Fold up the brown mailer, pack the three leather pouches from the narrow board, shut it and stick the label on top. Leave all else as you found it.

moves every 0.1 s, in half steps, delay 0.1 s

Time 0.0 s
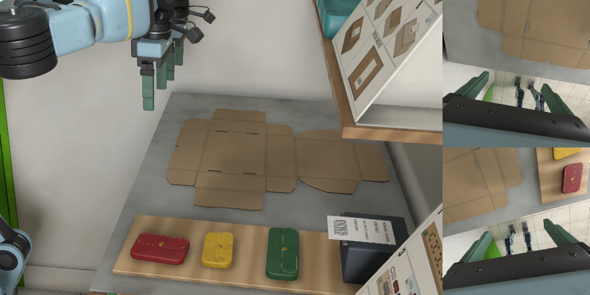C525 R467619556500600500487500401110e420574496 L472634642500600500488500401110e428610698

hold
B501498502
B502495508
B504489515
B507484522
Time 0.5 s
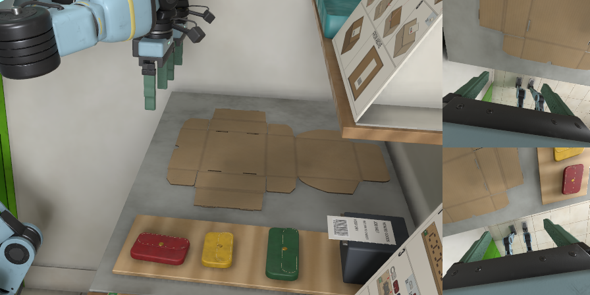C525 R467619557500600500488500401110e421574496 L472634643500600500489500401110e427610698

B509479529
B511474535
B513471540
B514469544
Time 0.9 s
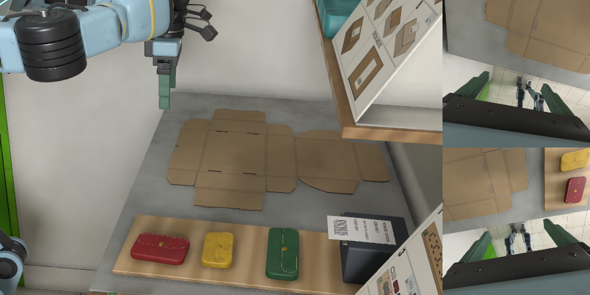C525 R473619559500600500496500400110e432574494 L470634645500600500497500400110e421610696

B515466547
B516465549
B516465549
B516466548
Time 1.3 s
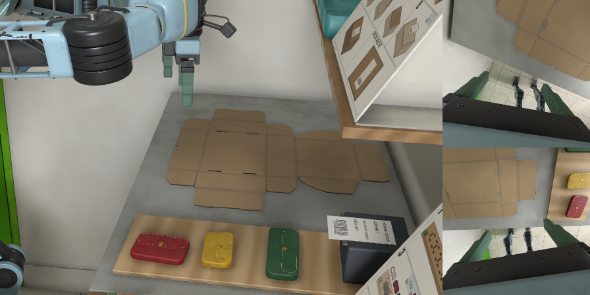C525 R482619563500600500510500401110e450574494 L466634648500600500512500401110e411610691

B515467546
B514469544
B513472539
B511476534
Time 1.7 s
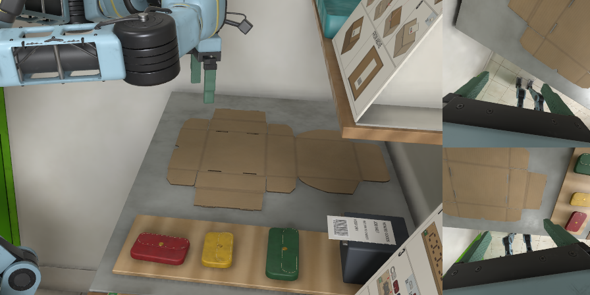C525 R491619569500600500526500403110e469574495 L463634650500600500527500404110e402610685

B509480528
B506485522
B504490514
B502495507
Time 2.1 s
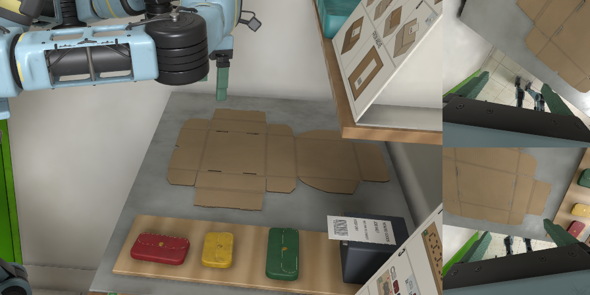C525 R496619573500600500533500406110e480574498 L461634652499600500535500406110e396610681

hold
hold
hold
hold
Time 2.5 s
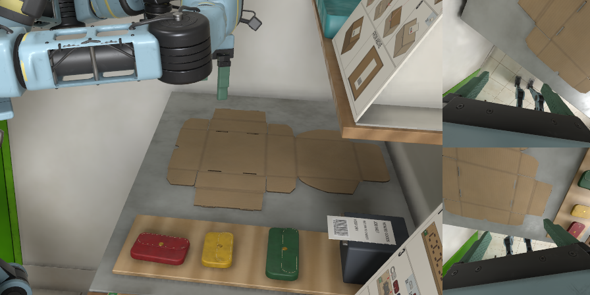C525 R496619574500600500534500406110e482574498 L460634652500600500535500406110e396610681

hold
R500496500 L500496500
R500480500e496500502 L500480500e497480499
R500462500501500497500e493494504 L500464500501500497500e496462496
R500458500e489484505 L503460501e494458492
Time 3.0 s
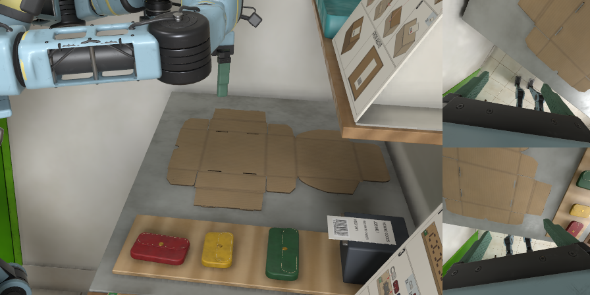C525 R496616573501600500534500406110e482574499 L460630652500600500535500406110e396609680

R498476501e489488505 L500476500e495470489
R501498502499500503500e494502505 L499496498499500503500e496488491
Re498512505 Le500502496
R500506500 L498506501
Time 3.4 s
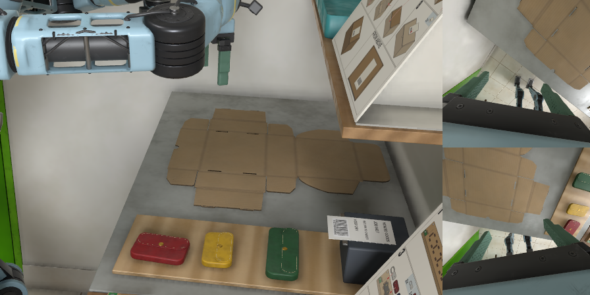C525 R496612573500600500534500406110e480572500 L460627652500600500535500406110e395602679

hold
hold
hold
R500500500
R497502504501500502500
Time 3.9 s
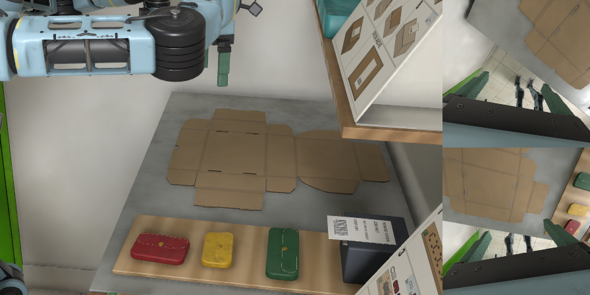C525 R496612573500600500534500406110e480573500 L460627652500600500535500406110e394602679

R493504508504502503500
R489508514506504504500e499498498
R487510518510506506500e501496497
R481510521511506508500e501500497
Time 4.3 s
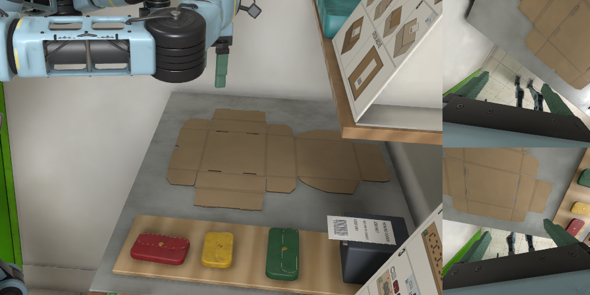C525 R494613575499600503533503405110e480573500 L460627652500600500535500406110e394602679

R477512525512508510500e501504497
R473510531515510513500e499502498
R468514534516512514500e500506500
R463514538518514518500e500504496
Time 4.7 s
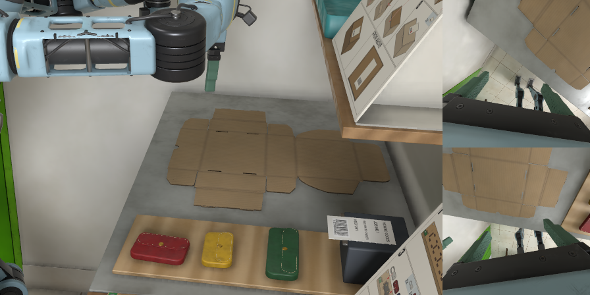C525 R489616581491599512526514404110e480574499 L460627652500600500535500406110e394602679

R460516540520516522500e501506497
R456508542520518523500e500506496
R452508544520522526500e500506496
R451508545520524530500e500508496
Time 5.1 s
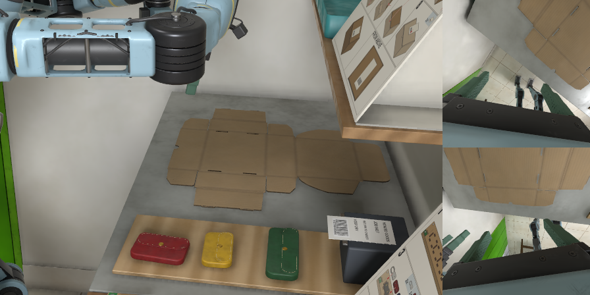C525 R482618588481595526513528405110e480575499 L460627652500600500535500406110e394602679

R451502545519526533500e501508497
R452498546519530538500e501508493
R453496545518534540500e501508493
R458490545517536543500e500508496
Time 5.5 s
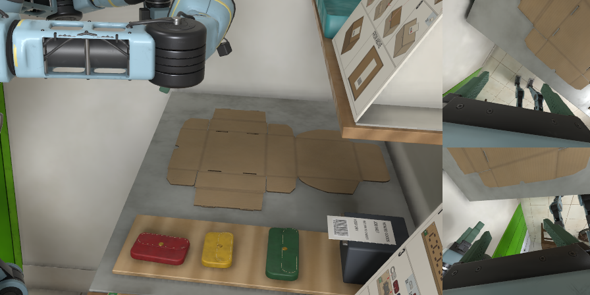C525 R470619600465581546482543411110e480576498 L460627652500600500535500406110e394603679

R462488545515540548500e499508494
R469488542512542552500e500508491
R478486540511544553500e500510491
R487488538510546555500e501512493
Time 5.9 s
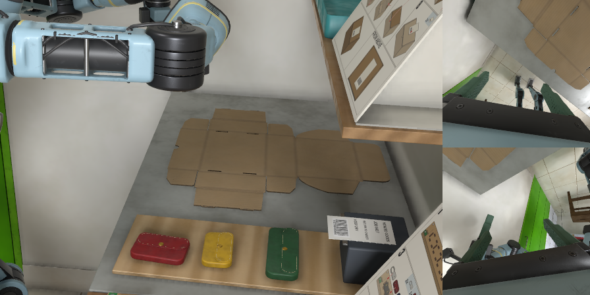C525 R461617610456561566443538427110e480578497 L460627652500600500535500406110e394602679

R497488535506548557500e500510491
R510494529504552558500e499510494
R522482531507554564500e499510494
R535468534509558572500
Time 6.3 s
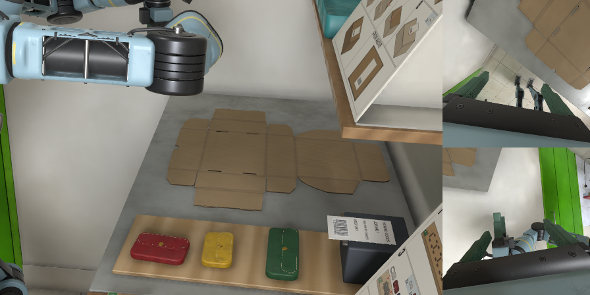C525 R460615617461541582413513452110e480580495 L460627652500600500535500406110e395602679

R548460534510560578500
R558460527512560579500
R564470517510560580500
R570482506510560580500
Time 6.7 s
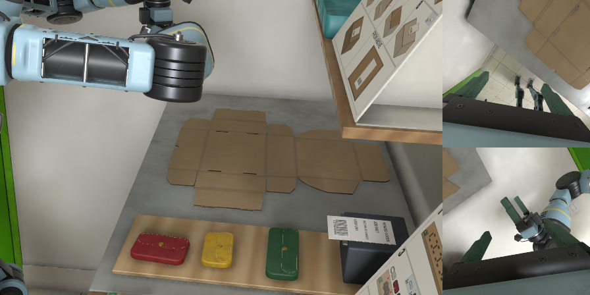C525 R469608624485520597408462493110e480583495 L460627652500600500535500406110e395602679

R573498495510560580500
R573516484508558579500e496518502
R566528476507558577500e498510501
R557538467505558573500e497512504
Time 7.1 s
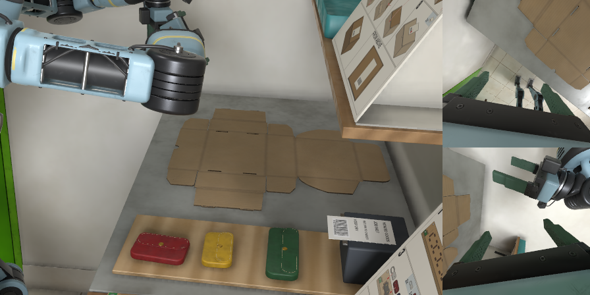C525 R486607623524515596459412524110e479587495 L460627652500600500535500406110e394602679

R550552457503558570500e497516504
R540556451501558564500e496514502
R529564446500558563500e497516504
R517564440499556556500e497512504
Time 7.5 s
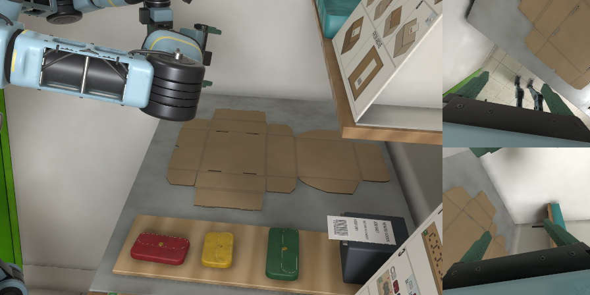C525 R497617614551533579521406526110e478590495 L460627652500600500535500406110e394602679

R506566437494554552500e499512503
R498560434493554548500e497510504
R489558434493550544500e497512504
R483552435490548538500e496510502
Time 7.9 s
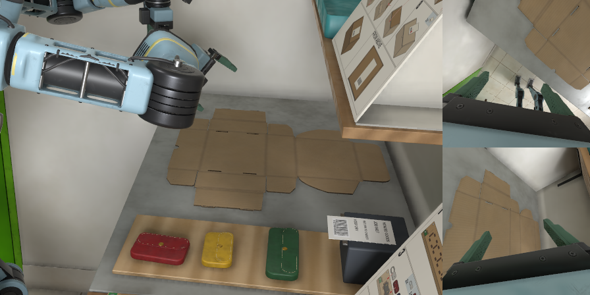C525 R499631601561558554565424509110e478593495 L460627652500600500535500406110e394602679

R478550433487544533500e497512504
R473538437487542529500e499508503
R472536440486538527500e499510503
R472526444487534522500e496508502
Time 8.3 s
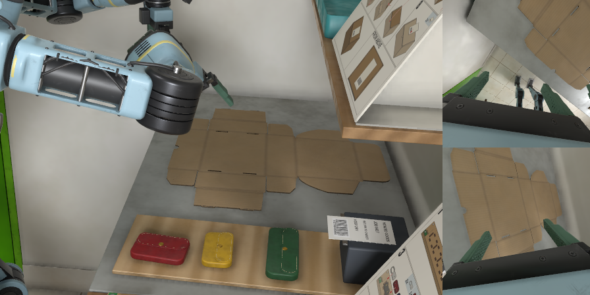C525 R495641588558575531581442491110e477596495 L460627652500600500535500406110e394603679

R472522447487530518500e496506502
R472516453487528515500e499506503
R475514459487524513500e499506503
R479510466487520511500
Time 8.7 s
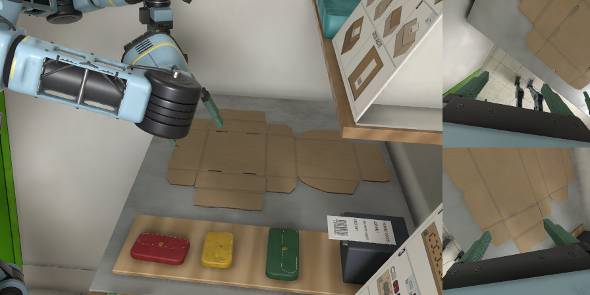C525 R488647574549587507585454473110e477597495 L460627652500600500535500406110e394602679

R483506470491516509500
R485506474492514506500
R488502481494510505500
R492502488496506504500
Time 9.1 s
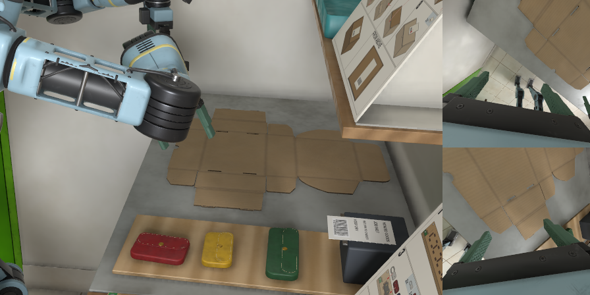C525 R484649568543590494583458465110e476599495 L460627652500600500535500406110e394602679

hold
hold
R461504528497490495486e503484541 L542518481500508491460e518486496
R422510559493480490500e501468587 L582534464503516483500e534476488
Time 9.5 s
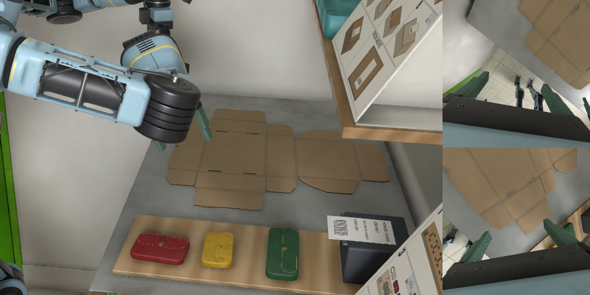C525 R483649566541591492583459463110e476599495 L460627652500600500535500406110e394602679

R408514570492476488500e492462611 L594540460503518479500e543488474
R407514569492476488500e482458616 L596538459502520477500e543506465
R406514567493478490500e470460620 L595540457502520477500e542514459
R409512568493478490500e457474615 L597538457504520476500e542518455
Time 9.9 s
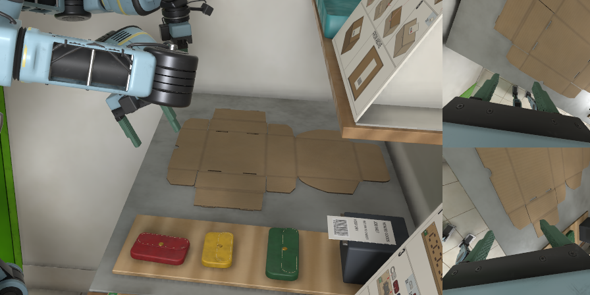C525 R464652580550586494584450480096e475591517 L479635644514599501523498403070e403600673

R409512568493476490500e445478614 L597538457504518476500e541524448
R413512563493478490500e441488601 L596542455502518477500
R448506539496486496500e460498558 L595540457502520477500
R482504513 L597538457504520476500
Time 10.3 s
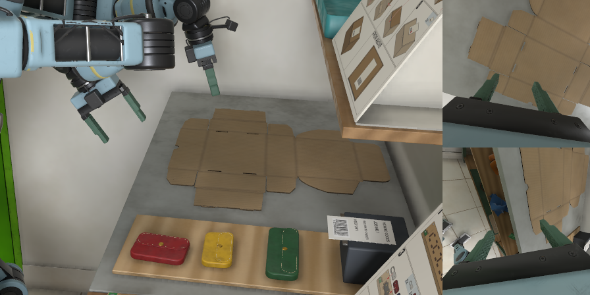C525 R447654593557582498582443495096e463586542 L498642636528596500510497401070e413604662

L598538454504518476500
L588538456503518479500
L555522475502512486500
hold
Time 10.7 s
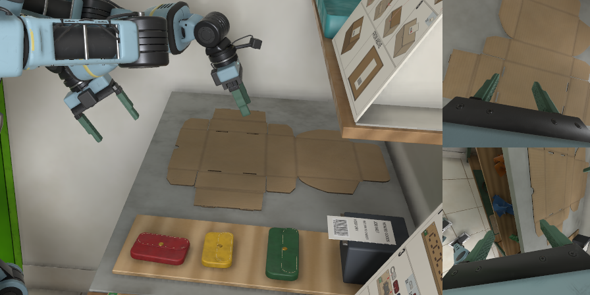C525 R442655596558582499582442499096e462587544 L518651626543590497496499400070e421606648

hold
hold
L508530498
L515558499
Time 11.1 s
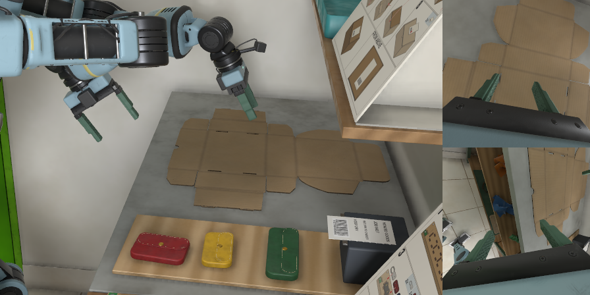C525 R442655596557582499582443499096e462587544 L523652625547588496492500400070e422606646

L516570501
L517564503
L509550500
L502532499
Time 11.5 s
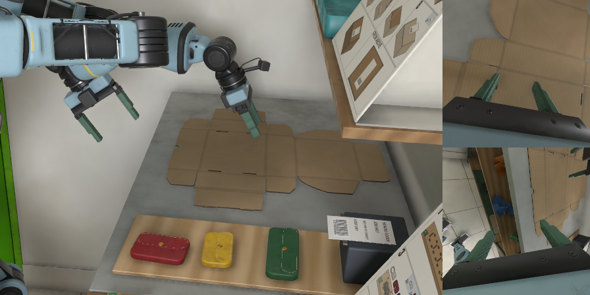C525 R442655596557582499582443499096e462587544 L526664625547588496492500400070e424609638

L500522500
L500522500
hold
L498520501
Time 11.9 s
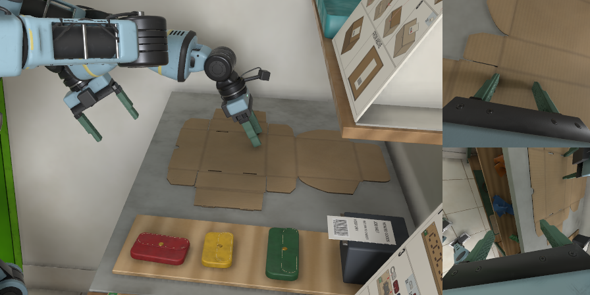C525 R442655596558582499582442499096e462586544 L527670625548588496492500400070e425610635

hold
hold
L464518495499498512500
L429516493501496520500
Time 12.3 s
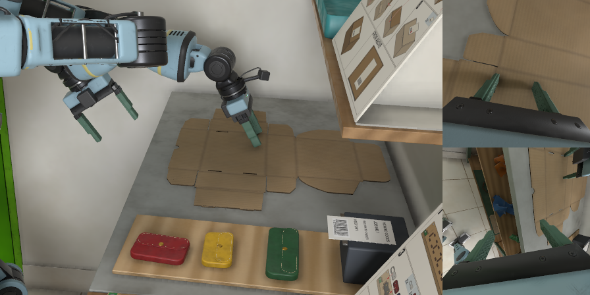C525 R442655596557582499582443499096e462587544 L527670625548588496492500400070e425610635

L410518493501494524500e464524558
L407516493500494527500
R500498500 L408516490500494527500
L408516490500496527500
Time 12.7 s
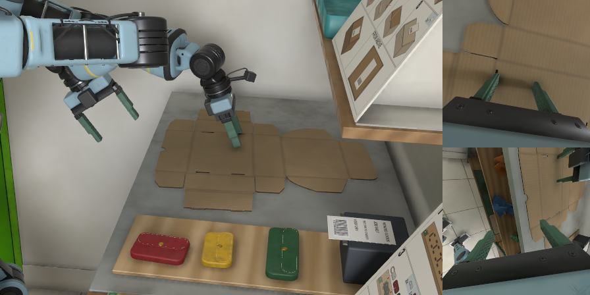C525 R442655596557582499582443499096e462587544 L511670623536593499496500400070e418614647

L409516492500496527500
L414516493499496525500
L442516495499496516500
hold
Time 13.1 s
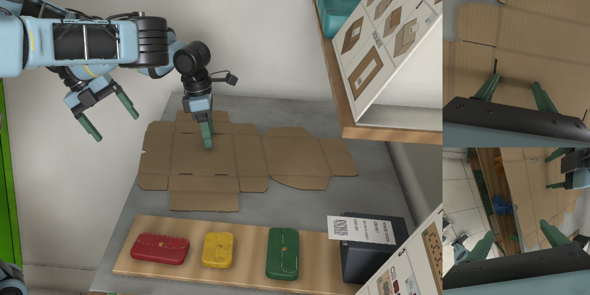C525 R442655596557582499582443499096e462587544 L496671621523597500498500400070e412617653

hold
L491514500
hold
hold
L472514503
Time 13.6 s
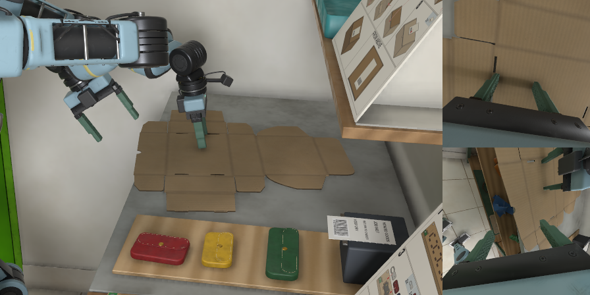C525 R442655596557582499582443499096e462587544 L492671621519598500499500400070e411617654

L453514503e471508528
L443514506
L445514505
L463514503
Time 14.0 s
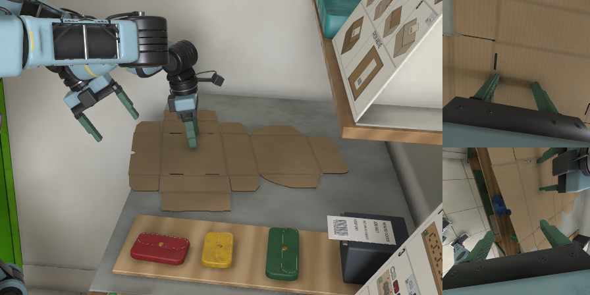C525 R442655596557582499582443499096e462586544 L485671621519598500499501400070e407618659

L483514502
hold
hold
L492496502
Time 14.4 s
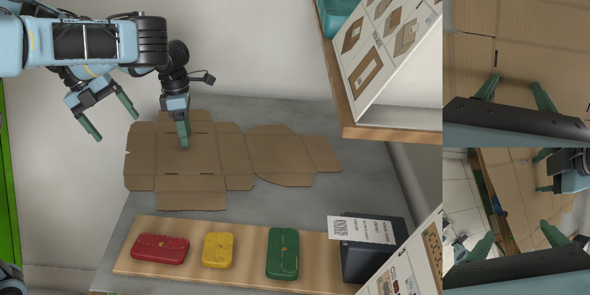C525 R442655596557582499582443499096e462587544 L481671621519598500499500400070e404619661

L499482503
L537480506498490501500
L563494506500484500500
L548516503501488502500
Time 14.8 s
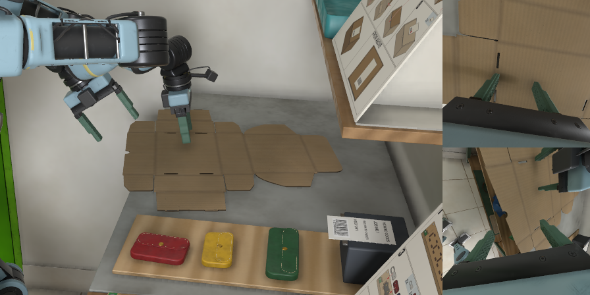C525 R442655596557582499582443499096e462586544 L482669622518598500500500400070e406617659

L517530503
L501524502
hold
hold
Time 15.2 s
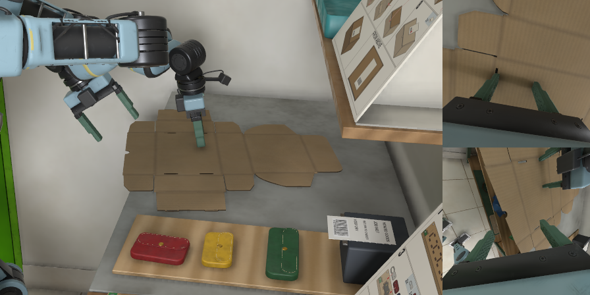C525 R442655596558582499582442499096e462586544 L490671622517598502508500400070e411617654

hold
R519526497500498500500
R536550496500494500500
R544560494500492500500
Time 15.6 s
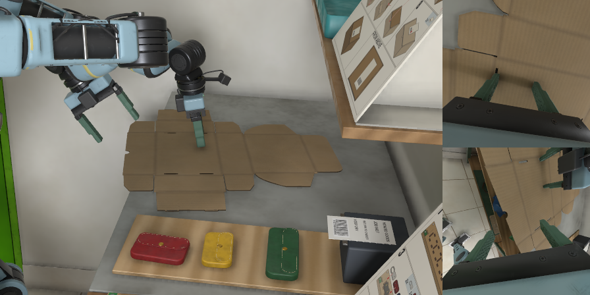C525 R442655596557582500582443499096e462587543 L490671622517598502508500400070e411617654

R547556495500492500500
R553544498500492500500
R559524502500492500496e517494476
R544486503503496501500e519476479
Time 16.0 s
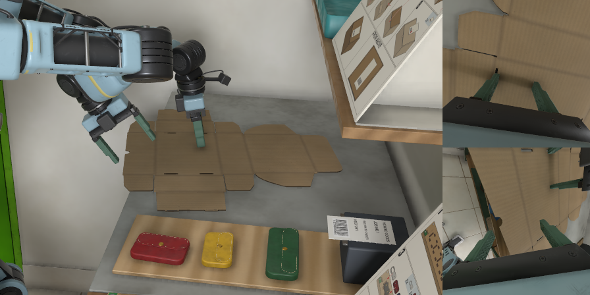C525 R452668595558582502582442504096e465592538 L490671622517598502508500400070e411617654

R525450501504498500491e520462481
R524436504507500501500e521458474
R531442505512502505491e523462466
R533464504514500515500
